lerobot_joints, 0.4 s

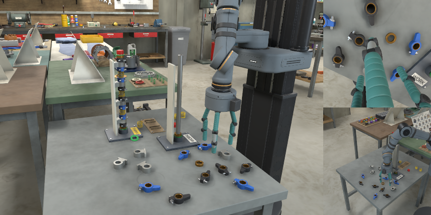R joints 11 -60 61 97 -7 28 -29, 465 258 85, -2 -2 -100, 95 -32 -1, 91. Torso joints 815. Base. Camera 1066 917 529, -47 -82 -34, -87 49 1
{"j1.pos": 10.9, "j2.pos": -59.9, "j3.pos": 60.7, "j4.pos": 96.7, "j5.pos": -7.2, "j6.pos": 27.9, "j7.pos": -29.3, "grip.pos": 71, "t1.pos": 814.6, "forward.pos": 0.0, "left.pos": 0.0, "turn_left.pos": 0.0}

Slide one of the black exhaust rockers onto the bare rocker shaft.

{"j1.pos": 2.7, "j2.pos": -48.7, "j3.pos": 69.9, "j4.pos": 79.6, "j5.pos": 0.7, "j6.pos": 44.4, "j7.pos": -62.6, "grip.pos": 71, "t1.pos": 814.7, "forward.pos": 0.0, "left.pos": 0.0, "turn_left.pos": 0.0}
